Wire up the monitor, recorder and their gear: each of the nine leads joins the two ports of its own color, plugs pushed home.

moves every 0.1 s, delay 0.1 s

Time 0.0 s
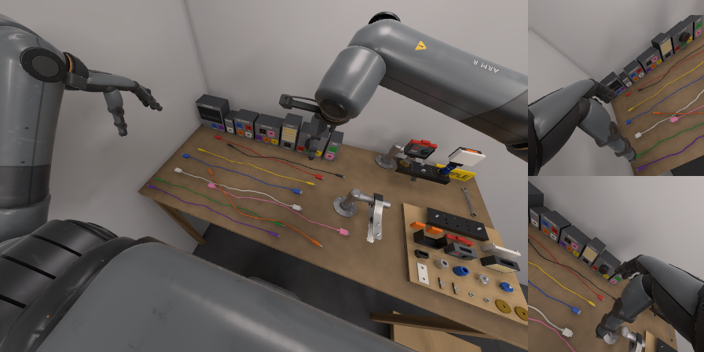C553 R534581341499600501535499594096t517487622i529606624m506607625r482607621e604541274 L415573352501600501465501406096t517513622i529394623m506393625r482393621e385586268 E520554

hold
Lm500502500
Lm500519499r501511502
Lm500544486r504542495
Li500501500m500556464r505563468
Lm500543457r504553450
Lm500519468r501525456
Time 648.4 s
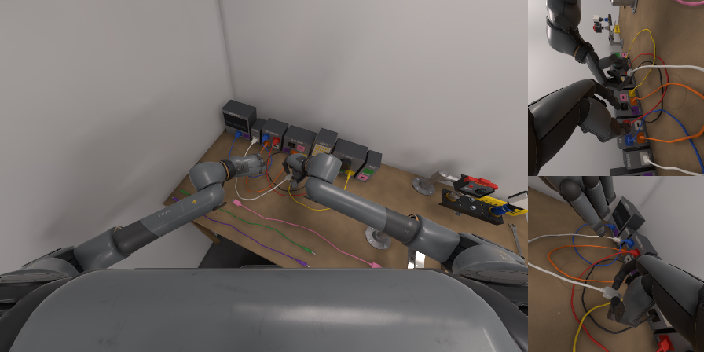C557 R525647346498600503457496590006t516528608i525557610m506545564r487542557e605597260 L494635349522556580403519513013t525476624i526428625m506465576r488467568e395602255 E500558

R478501540500474501500 L523516513517517506500
R481500534500478501500 L518514511514514505500
R485500526500483501500 L513511508511511503500
R491500515501490501500 L507506504507507502500
R497499506501496501500 L503502502503503501500
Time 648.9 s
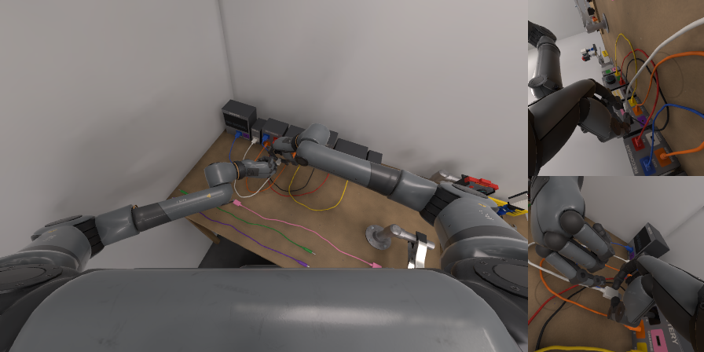C558 R515648364496600502424496565006t516528608i525557610m506545564r487542557e598588283 L505641354539535585409503541013t525476624i526428625m506465576r488467568e398597270 E500558

R499500501
L501500499
R500500500500500500500
hold
L500500500500501500500
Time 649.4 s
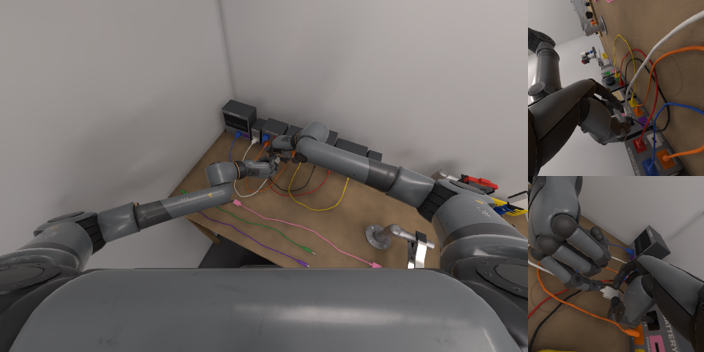C557 R514648365495600502423495564006t516528608i525557610m506545564r487542557e597587285 L506642354540534585409502542013t525476624i526428625m506465576r488467568e398596272 E500558

L505502500501502499500
L510505501501502498500
L514508504501503498500
L516510507501504498500
L511506507
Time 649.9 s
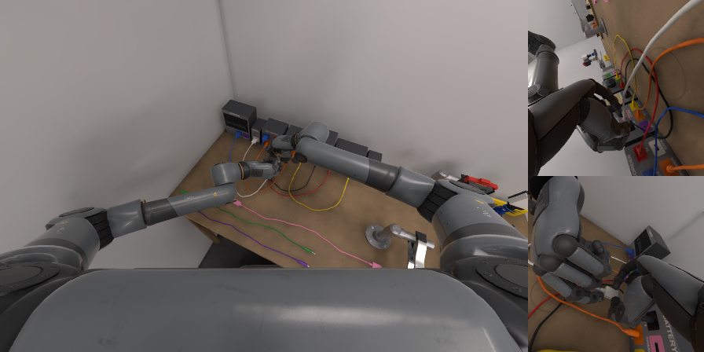C557 R514648365495600502423495564006t516528608i525557610m506545564r487542557e597587286 L511644355545532584411503546013t525476624i526428625m506465576r488467568e401597275 E500558

L505503504
hold
hold
hold
hold
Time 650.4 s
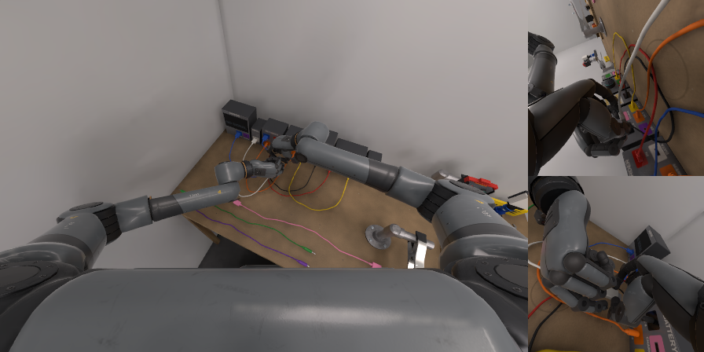C557 R514648365495600502423495564006t516528608i525557610m506545564r487542557e597587286 L513645357546531583412504548013t525476624i526428625m506465576r488467568e404597279 E500558

Lt500492500i500507500
Lt500488500i499517497
Li498521493
Li498521492
Lt499490498i498520491
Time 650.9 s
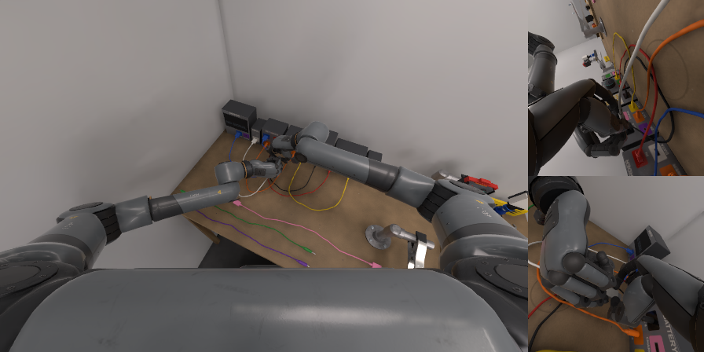C557 R514648365495600502423495564006t517529608i525557611m506545564r487542557e597587286 L513645357546531583412504548001t525470625i525439623m506465576r488467568e404597278 E500558

Lt499484496i498520490
Lt500478493i499520490
Lt500472490
Lt501469489
Lt501467487
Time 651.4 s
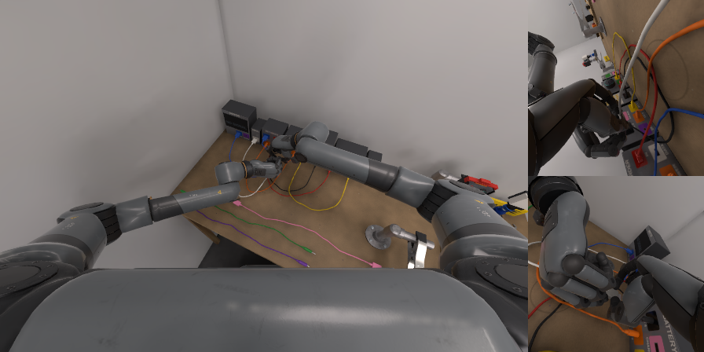C557 R514648365495600502423495564006t517528608i525557611m506545564r487542557e597587286 L513646357546531583412504547000t524469625i525440622m506465576r488467568e404597278 E500558

hold
hold
hold
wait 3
L500498499
hold
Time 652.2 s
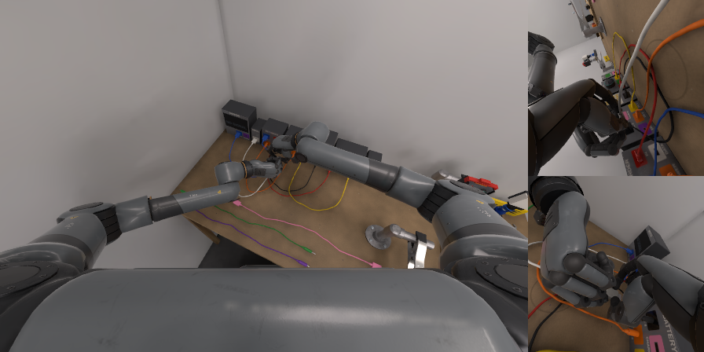C557 R514648365495600502423495564006t517528608i525557610m506545564r487542557e597587285 L513646357546531583412504547000t524467625i525439623m506465576r488467568e404597278 E500558

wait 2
Rt500506497i499493496
R500500500t500501500i500499500
Rt500499500i500501500 L500498500
R500499500t500498500i500502500
Rt500497500i500503500 L500498499
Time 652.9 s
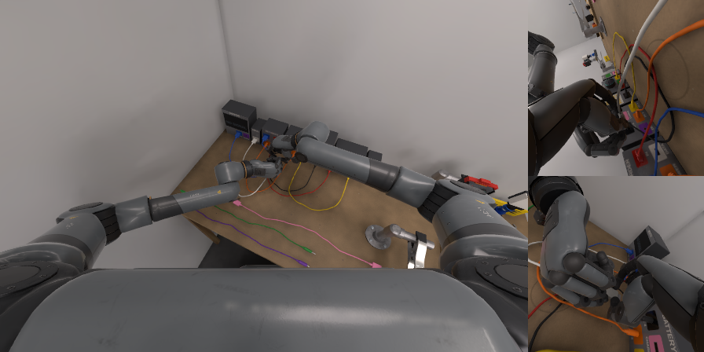C557 R514647365495600502423495564007t517528609i525557610m506545564r487542557e597587285 L513645357546531583412504547000t524467625i525439623m506465576r488467568e404597278 E500558

R500498500t500497499i500504500 L500498499
R501493502t500492501i501513500m500499504r500499504 L500498500
R504486503t500488499i502520499m500499507r500498506
R518478500t500492499m500498508r500498506
R534473496500501500500t500498499i500506499m500500506r500499505 L500501500
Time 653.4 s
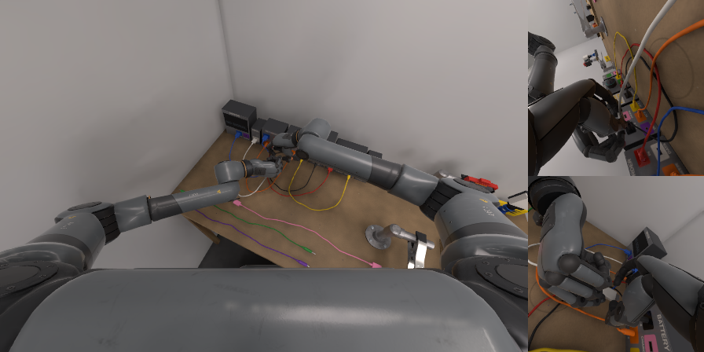C557 R515644366495600502423495564021t517519609i526569610m506544567r487541560e598585286 L513644357546531583412504548000t521467625i525438623m506465576r488467568e404597278 E500558

R542471492499508500500t500502500i500499500m500500504r500500504
R542470490499515501500t500502500 L501500500
R531476492500517501500 L501502507500497500500
R518482495500516501500i500499500m500500501r500500501 L501505517499493501500
R508490498499511500500 L501509530498488502500
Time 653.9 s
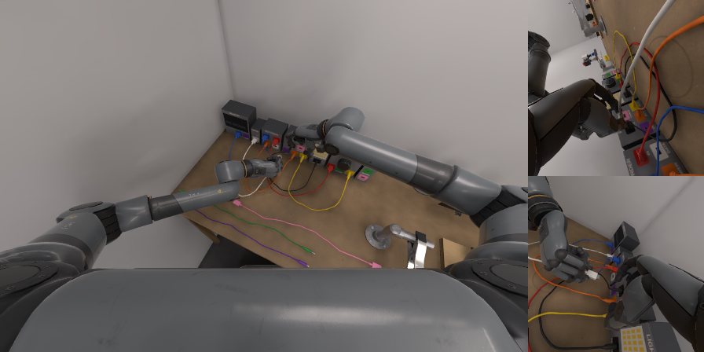C557 R534629362494600503436494577025t517518608i527575609m506543574r487540566e612576275 L513645358545531584411504546000t520467625i525438623m506465576r488467568e405598279 E500558

R503497500499505500500 L500512538498486502500
L497515532498491501500
R501501500 L494515522499496501500
L492513516
L492512514
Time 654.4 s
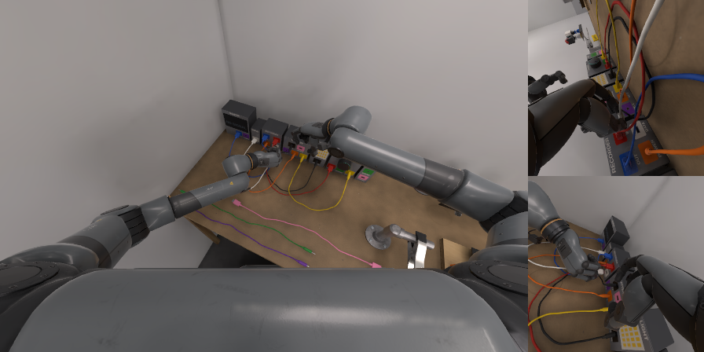C557 R537627361494600503444494583025t517518608i527575609m506543575r487540567e613576273 L512652374530535589405503531000t520467625i525438623m506465576r488467568e416604280 E500558

L493511511
R500501501 L496506507
hold
L499501500
hold
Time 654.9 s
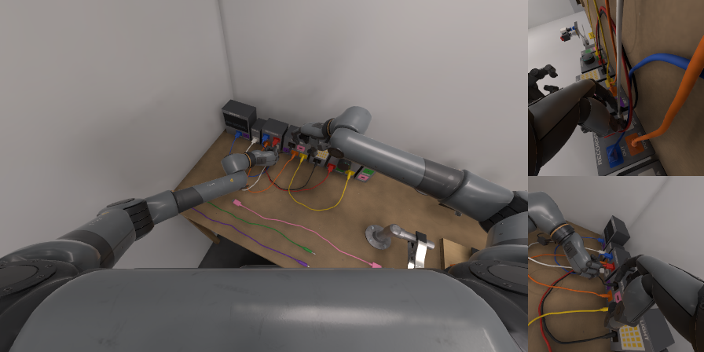C557 R537627361494600503444494583025t517518608i527575609m506543575r487540567e614576273 L510656378529535589405502530000t519466624i525438623m506465576r488467568e418603283 E500558

hold
Lt505497499i499511499
Lt512495499i498520491
Lt517493497
Lt518486495
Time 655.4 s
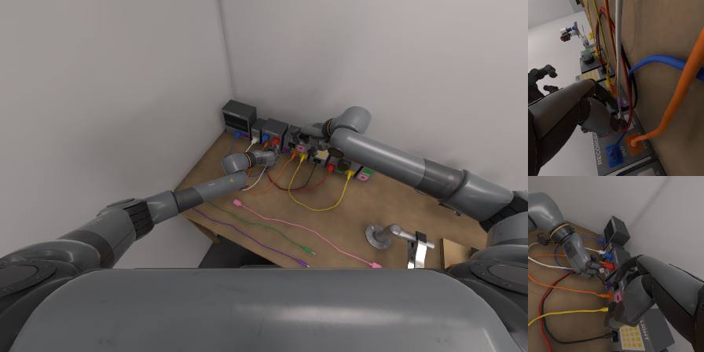C557 R537627361494600503444494583025t517518608i527575609m506543575r487540567e614576273 L510656378529535589405502530001t523469625i525439624m506465576r488467568e418603283 E500558

Lt511478492i499516492
Lt500472490i499516492
Lt491468489i499517492
hold
hold
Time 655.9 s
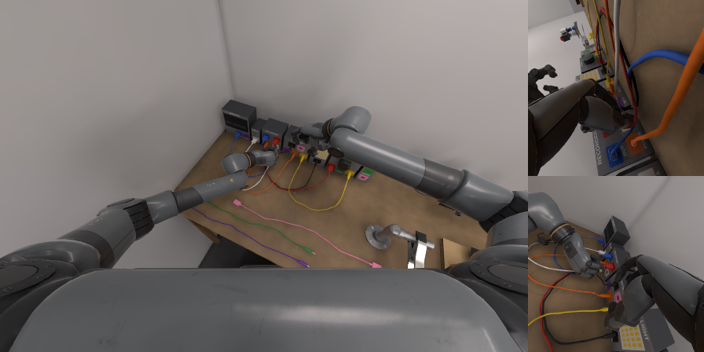C557 R537627361494600503444494583025t517518608i527575609m506543575r487540567e614576273 L509656378529535589405502530000t539468624i524443621m506465576r488467568e418603283 E500558

Lt492494500
Lt494492499
Lt495488497
Lt498478494
Lt500469490i499517491
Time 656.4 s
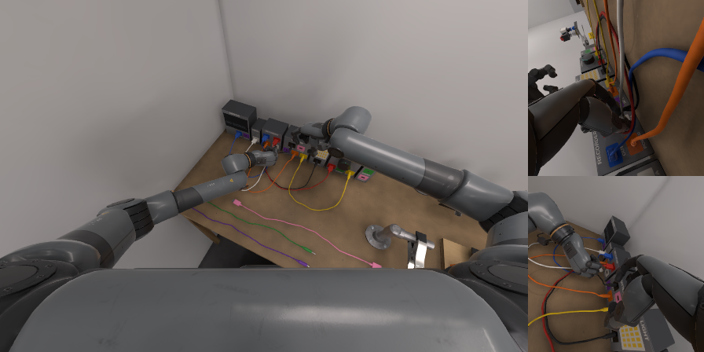C557 R537627361494600503444494583025t517518608i527575609m506543575r487540567e614576273 L509656378529535589405502530003t531475626i524446621m506465576r488467568e418603283 E500558

Lt499477494
Lt499476494i498518490
Lt499476493
hold
Li499519489
hold
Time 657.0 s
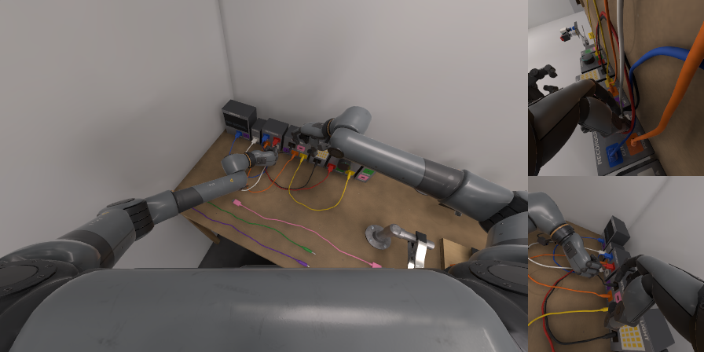C557 R537627361494600503444494583025t517518608i527575609m506543575r487540567e614576273 L509656378529535589405502530002t531474626i524446621m506465576r488467568e418603283 E500558

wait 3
L500500501
hold
hold
L500500500t497475493
hold
hold
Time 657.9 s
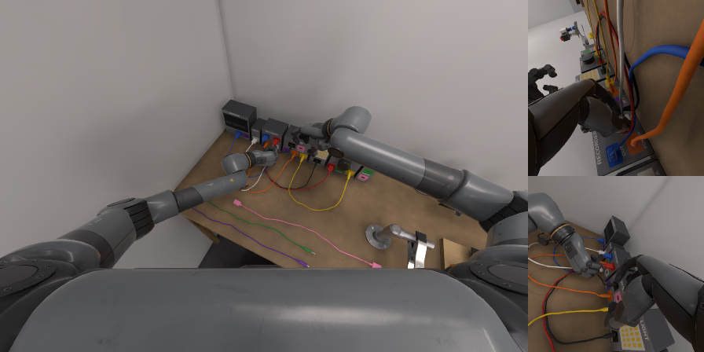C557 R537627361494600503444494583025t517518608i527575609m506543575r487540567e614576273 L510656379529535589405502530002t531474626i524446621m506465576r488467568e418602283 E500558

Lt499475493
hold
hold
hold
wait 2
L501500500503501504500
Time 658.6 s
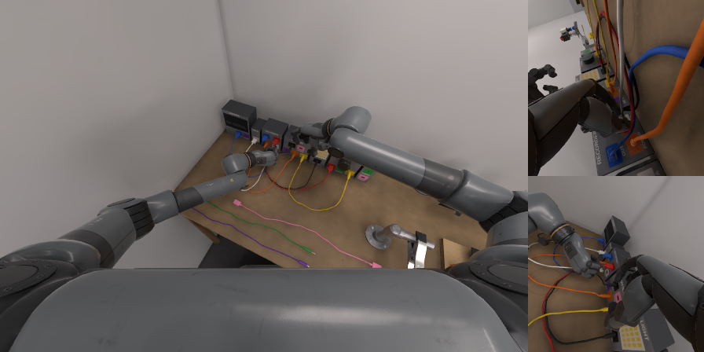C557 R537627361494600503444494583025t517518608i527575609m506543575r487540567e614576273 L510656379529535589405502530002t530474626i524446621m506465576r488467568e418603283 E500558

L502501499505501507500
L503501499505501509500
L503501499505502509500
L502500500505502509500
L502501500505502509500
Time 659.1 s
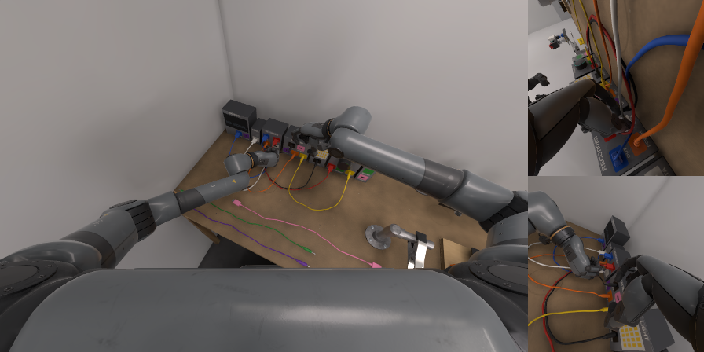C557 R537627361494600503444494583025t517518608i527575609m506543575r487540567e614576273 L511657378527531591406488532002t530474626i524446621m506465576r488467568e420603283 E500558

L503501499505502509500
L503501499505501508500
L502500499503501505500
L500500500501500502500
hold
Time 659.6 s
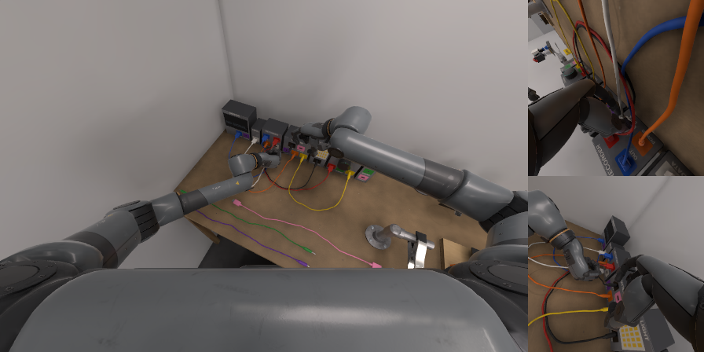C557 R537627361494600503444494583025t517518608i527575609m506543575r487540567e614576273 L512657378525527593410472533002t530474626i524446621m506465576r488467568e421604283 E500558

hold
hold
L501500501499500501500
L502500503499500502500
L502500504500500502500
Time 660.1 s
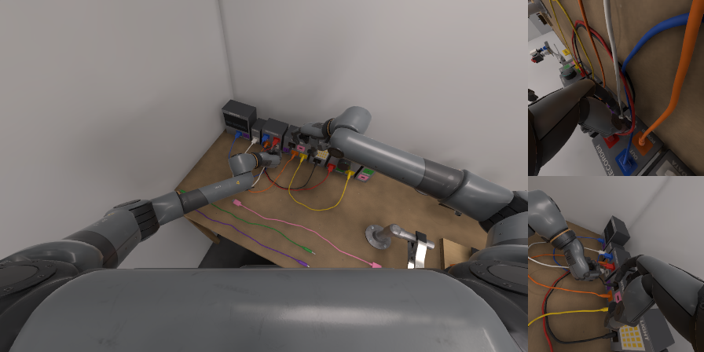C557 R537627361494600503444494583025t517518608i527575609m506543575r487540567e614576273 L512657379525528593410471533002t530474626i524446621m506465576r488467568e421604283 E500558

L502500504
L501499504
L501499503
L502500503
L502500503
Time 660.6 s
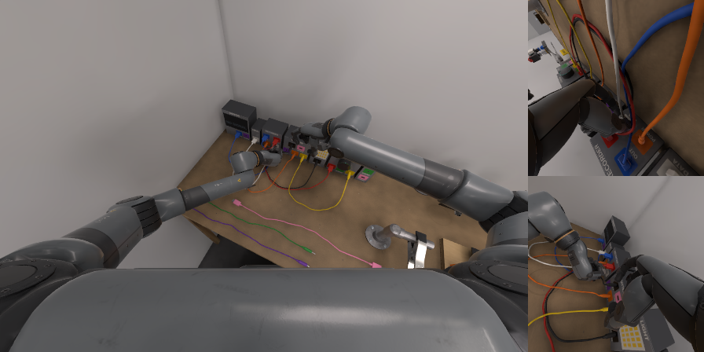C557 R537627361494600503444494583025t517518608i527575609m506543575r487540567e614576273 L513657380524528593411470533002t530474626i524446621m506465576r488467568e422603285 E500558

L502499503
hold
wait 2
L501499503
L502499505
L503500506
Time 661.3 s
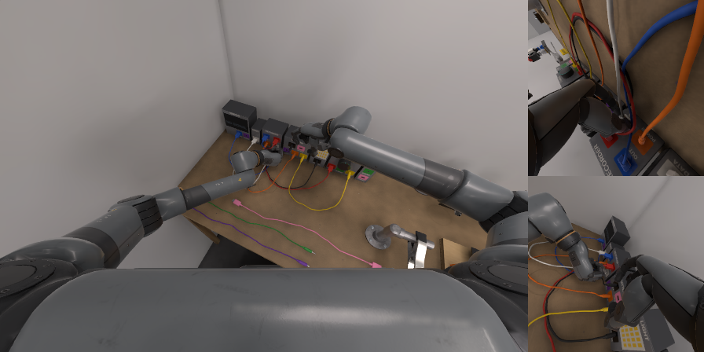C557 R537627361494600503444494583025t517518608i527575609m506543575r487540567e614576273 L513657381524529593411470533002t530474626i524446621m506465576r488467568e423603286 E500558

L503500507
L503499507
L503499509
L504499510
L504499510
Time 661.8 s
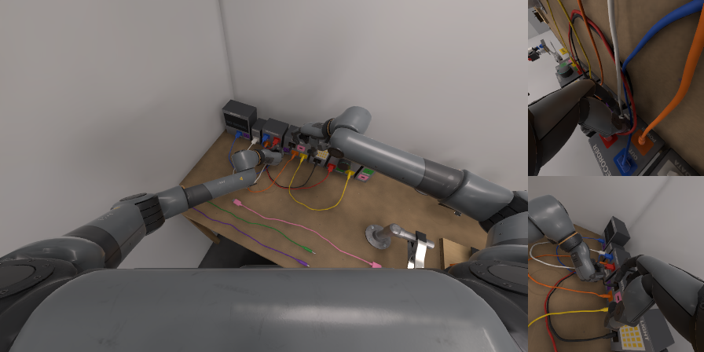C557 R537627362494600503444494583025t517518608i527575609m506543575r487540567e614576273 L514657383524529593410470533002t531474626i524446620m506465576r488467568e425602287 E500558

L503499510
L504499511
hold
L503498511
hold
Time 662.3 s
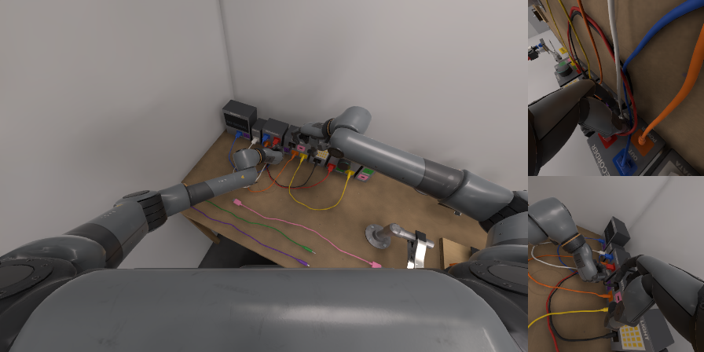C557 R537626362494600503444494583025t517518608i527575609m506543575r487540567e614576274 L515657384524529593411470533002t531475626i524447620m506465576r488467568e426602289 E500558

hold
L502499508
L501499505
L501499502
L500500500
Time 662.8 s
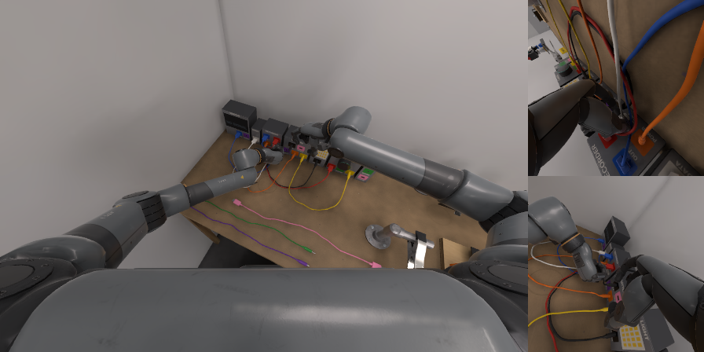C557 R537627362494600503444494583025t517518608i527575609m506543575r487540567e614576273 L515657383524529593411470533002t531475626i524447620m506465576r488467568e426602288 E500558

hold
hold
Lt496495499i500499500
Lt495507499i501496500
Lt495505498
Lt496505498i500495500
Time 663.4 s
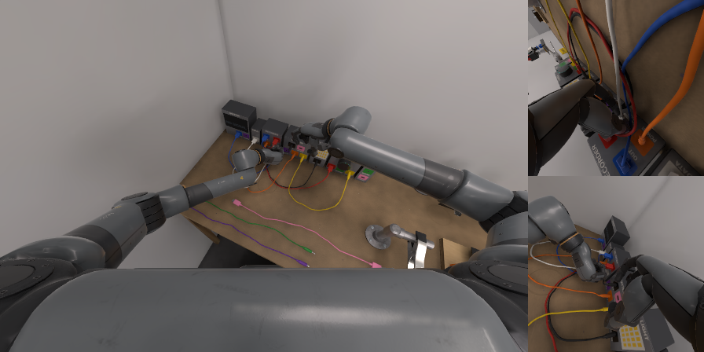C557 R537627361494600503444494583025t517518608i527575609m506543575r487540567e614576273 L514657383524529593411470533005t529476626i524445620m506465576r488467568e425602287 E500558

Lt498507498i501495500
Lt499504500i501493501
Lt500497501i501494502
Lt500492501i500499501
L500500500t501491500i500502501
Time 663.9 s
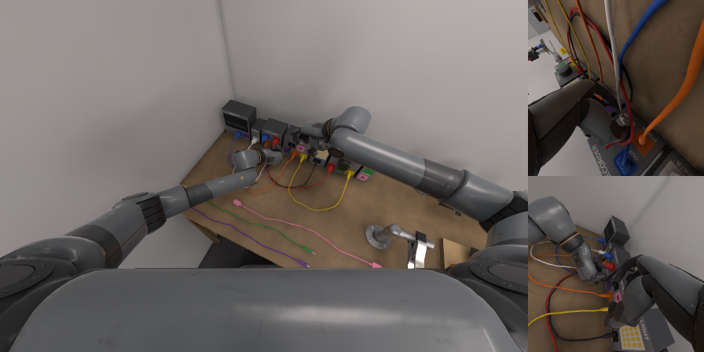C557 R537627361494600503444494583025t517518608i527575609m506543575r487540567e614576273 L515657383524528593411469533015t525482624i525437621m506465576r488467568e425602287 E500558

hold
Lt500492499i500501501
Lt499489498i500499501
Rt508507501i500497502m500496499r500497499 Lt499486498i500499501
Rt509513500 Lt499485497i500498501
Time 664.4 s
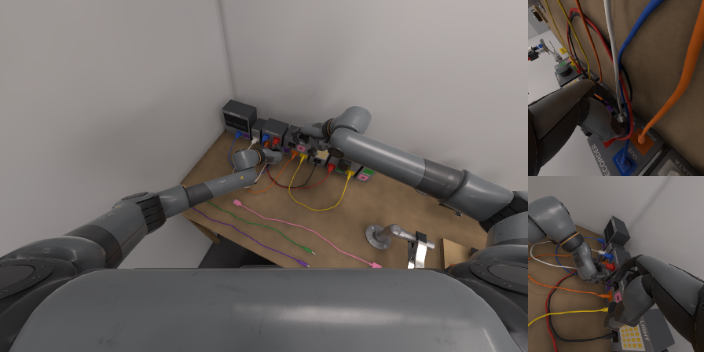C557 R537627361494600503444494583025t517518608i527575609m506543575r487540567e614576273 L514657383524528593411469533007t526475624i525438622m506465576r488467568e425602287 E500558

Rt507514499i499497501m500496499r500497499 Lt500485497i500498501
Rt503513498i500496501m500496499r500497499 Li500498501
Rm500497500r500497500 Lt500490497i500498501
Rt501505500i500496501 L505500498t500492497
Rt500502501i499496501m500498502r500498501 Lt499495498i500499501
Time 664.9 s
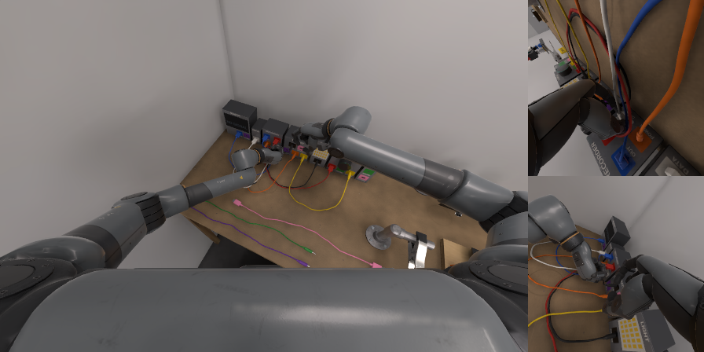C557 R537627361494600503444494583002t526535607i526569611m506537574r487535565e614576273 L514657383524528593411469532003t525470624i525435624m506465576r488467568e425602287 E500558

Rt500500503r500499502 Lt499497498
Rt500499504i500496501m500499502r500499502 Lt499497499
R501500499t500499505i500496501m500499501 Lt499497499
Rt500498505i500496501 L502499499
R500500500t500498504i500496501 Lt499494500
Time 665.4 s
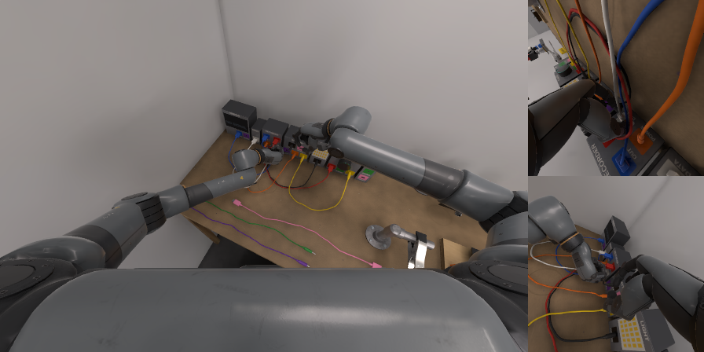C557 R537627361494600503444494583000t526536611i525564613m506535576r488533568e614576273 L514657383524528593411469533007t524474624i525434625m506465576r488467568e425602287 E500558

Rt500498503i500496501 Lt500493500
Rt500499503i500496501 L502499498t495513501i501486499m500491499r499493499
Rt500499502i500498501 L500497494t493524499i502484489
Rt500499502i500500501 L497493488i501490485m500493499
Rt500498502i500501502 L490485479i501499487
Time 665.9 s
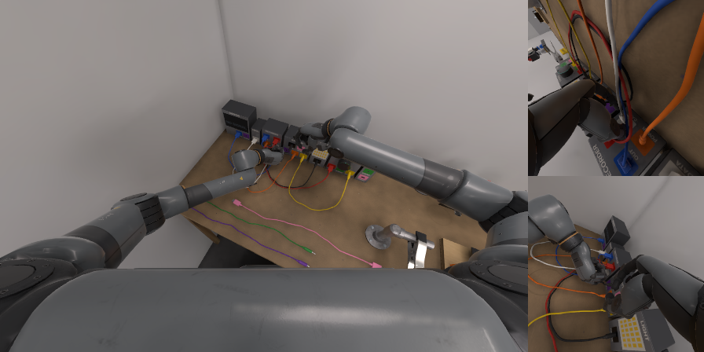C557 R537627361494600503444494583000t526533617i525558615m506535576r488533568e614576273 L514657382525528593411470533025t521483625i526425622m506458575r487462567e424602286 E500558

L485476471499499500500t498506499i499507494
Rt500499502i500501502 L482470466497497498500t499499499i500499501e467502473
Rt500499502i500502502 L481467465495493495500t500490496i500504498m500500498r500499498e472506466
R499499499t499498502i500502502 L482476467491487492500t499501494i500504499m500501500r500499500
Rt499497503i500502502 L483487471488482489500t499499487i500501499m500500501
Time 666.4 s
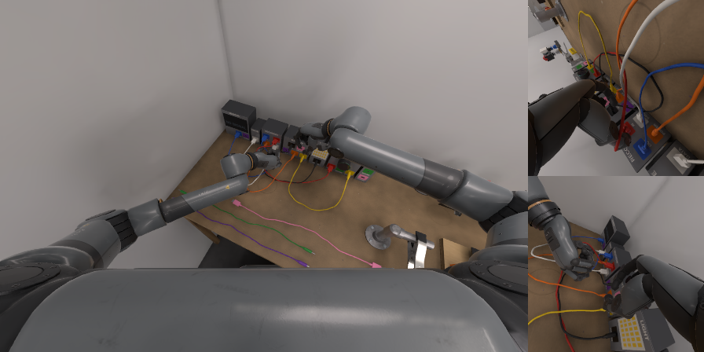C558 R537627361494600503444494583000t526531620i525560617m506535576r488533568e614576272 L507644366521532592408474530031t519488623i527425610m506456575r487460566e409604274 E500558

Rt499496503i500502502 L484496475486480488500t499500487i500503500m500500501r500500501
Rt500495503i500502502 L485501477486480488500t499495490
R501500500i500503502 L487503480486481488500t500492495
Ri500503502 L487503481485480488500t500497498i500507498m500500499r500500499
Rt500499500i500503501 L487503482485480488500i500501500m500500499r500501500
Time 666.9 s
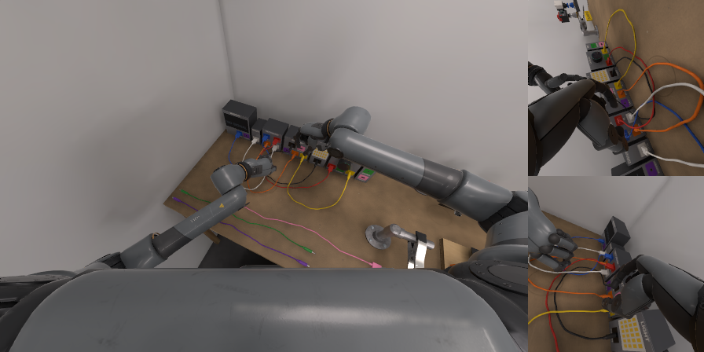C557 R537627361494600503444494583008t525525624i525564621m506535576r488533568e614576273 L497642354499554584400500499021t517481608i526430609m506456575r487459567e413614251 E500558

Ri500503501 L486503481486480488500t500500499i500501500m500501500e525512463
Ri500503501 L486503481486481489500t500493499i500503499m500500498r500500498e526510465
L486502481485481489500t499497501i500498501m500500501r500499500
Ri500502501 L486502481485481488500i500497501r500500501
L485503482485480488500
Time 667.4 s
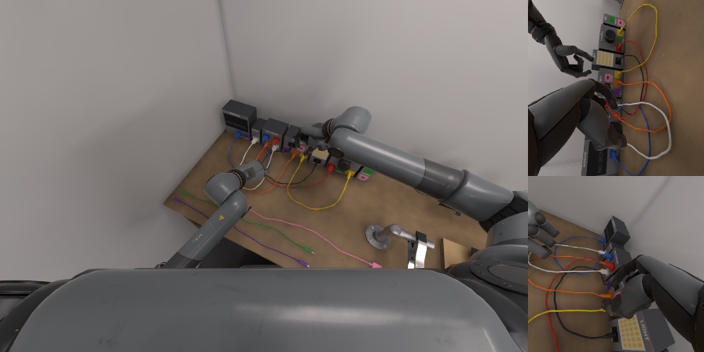C557 R537627361494600503444494583011t525525624i526568623m506535576r488533568e614576273 L488644343487577562409515461013t518476607i526434608m506456574r487460565e425620233 E500558

Ri500501501 L484503482485480489500t500501500e519500478
Ri500501501 L484502482486481489500e509499484
Ri500502501 L484503482486481489500e503498487
Ri500502501 L484504482485481488500e500497489
L483504483485480488500e499497490
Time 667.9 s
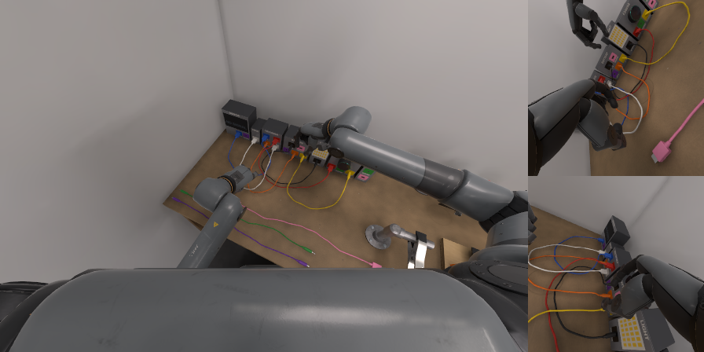C557 R537627361494600503444494583012t525525624i526571624m506535576r488533568e614576273 L479646332489594532434517427017t517477608i526430609m506456575r487460567e432620221 E500558

L484507483485481489500e496497491
L486518485488484491500e499497490
L489529489491488493500e505497488
L494532494494493496500
L497528498
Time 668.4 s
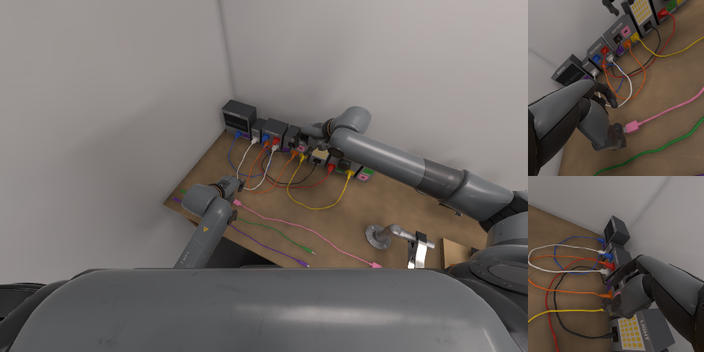C557 R537627361494600503444494583013t525524624i526572625m506535576r488533568e614576273 L472655322502600506464507407017t517477608i526430609m506456575r487460567e432618215 E500558

R500500500 L499518499500499500500
L500508500
L500503500
hold
hold
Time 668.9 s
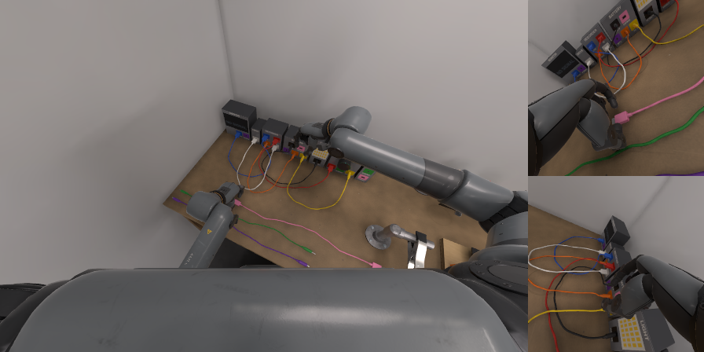C557 R537627361494600503444494583013t525524624i526572625m506535576r488533568e614576273 L471663322503600504467505406017t517477608i526430609m506456575r487460567e433618214 E500558

L499503503e496501504
L497507505500499500500e492501506
L497510504
L499510501
L500506500
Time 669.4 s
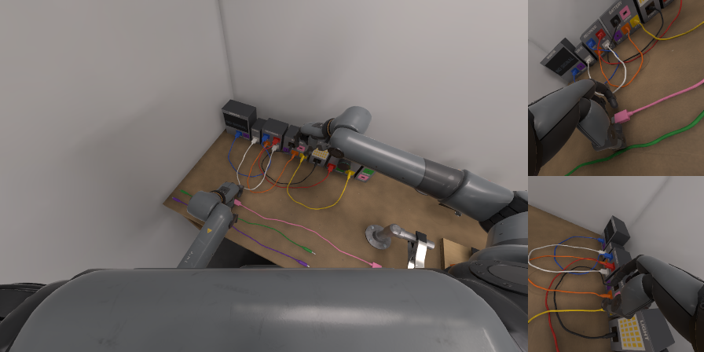C557 R537627361494600503444494583013t525524624i526572625m506535576r488533568e614576273 L470666323503600504467505406017t517477608i526430609m506456575r487460567e431618215 E500558

hold
hold
hold
Lt501498501i500503500
Lt500495501i499505500
L500501500
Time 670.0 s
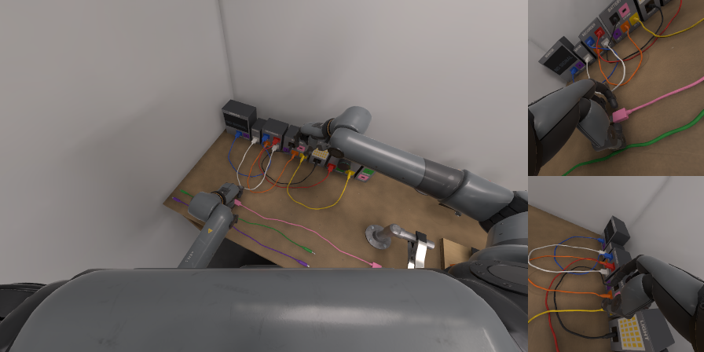C557 R537627361494600503444494583013t525524624i526572625m506535576r488533568e614576273 L470667323503600504467505406016t517477607i526431609m506456575r487460567e431618215 E500558

L500501500t500496500i499505500
Li499505500
L500500500i499505500
L500500500t500498500i499505500
Lt500501500i500501499
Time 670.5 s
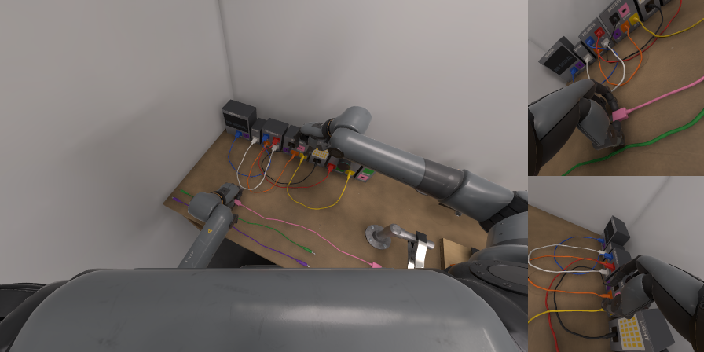C557 R537627361494600503444494583013t525524624i526572625m506535576r488533568e614576273 L470667323503600504467505406008t517472607i525439609m506456575r487460567e431618215 E500558

Lt501499499i500502498m500500499r500500499
L500501500t501497499i500503498m500500497r500500497
hold
Li500504499m500500497r500500497
Lt500497499m500500497r500500497
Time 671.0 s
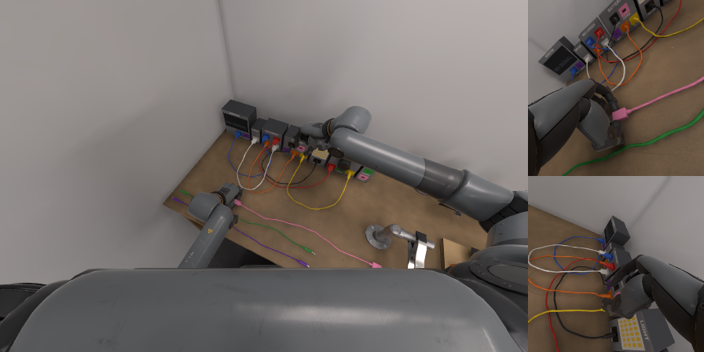C557 R537627361494600503444494583013t525524624i526572625m506535576r488533568e614576273 L470668323503600504467505406006t517471607i525440609m506456573r487460565e431618215 E500558

Lm500500497r500500497
L500501500i500504498m500500497r500500497
Lm500500497r500500497
hold
Lm500500497r500499498
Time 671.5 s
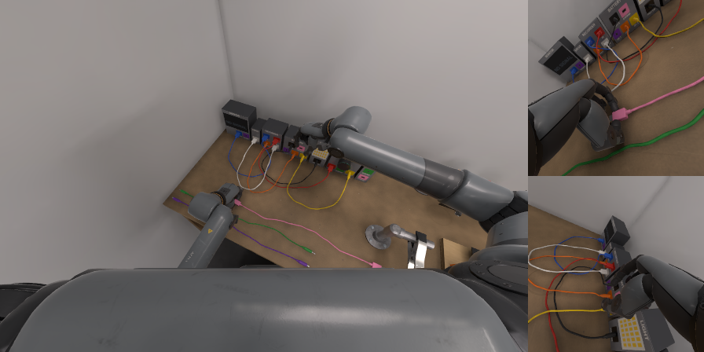C557 R537627361494600503444494583013t525524624i526572625m506535576r488533568e614576273 L470668323503600504467505406005t517470607i525440609m506456568r487460560e431618215 E500558

hold
hold
L500495500t501495499i500507497r500499500
L498489501t501491497i499511495m500499500
L488482506t502489496i499511494m500499499r500499499
L477479511t502488496i499512494
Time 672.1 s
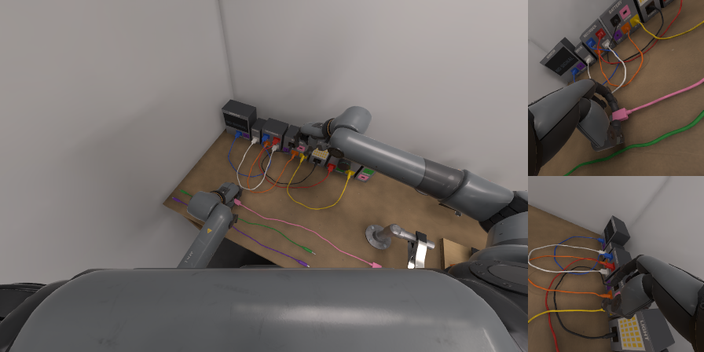C557 R537627361494600503444494583013t525524624i526572625m506535576r488533568e614576273 L470665323503600504467505406005t517471607i525441609m506456565r487458558e431618215 E500558

L466485516m500500498r500499498
L459492520t502488495i499512493
L456495522m500500499
L455495522
L456495521
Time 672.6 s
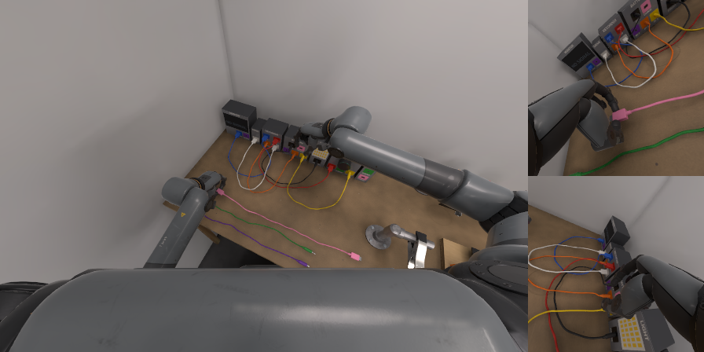C557 R537627361494600503444494583013t525524624i526572625m506535576r488533568e614576273 L451659332503600504467505406005t516470607i525441610m506455563r486457556e420617222 E500558

L458495520
L465496517500500500500
L474496512
L484498507
L492499503
